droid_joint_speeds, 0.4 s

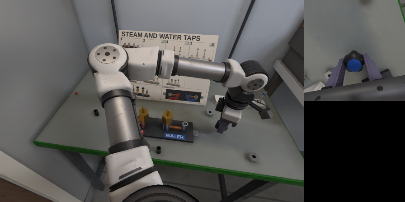R joints -33 107 88 120 74 84 22, 605 -197 55, 0 0 -100, -95 31 0, 39. Torso joints 572. Base. Head 8 46. Camera 250 12 514, 69 10 -72, 15 -99 0

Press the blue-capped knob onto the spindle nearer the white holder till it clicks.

[-0.57, 0.08, -0.38, 0.16, -0.24, 0.19, 0.28, 0.72, 0.000, 0.000, 0.000, 0.000, 0.00, 0.00]
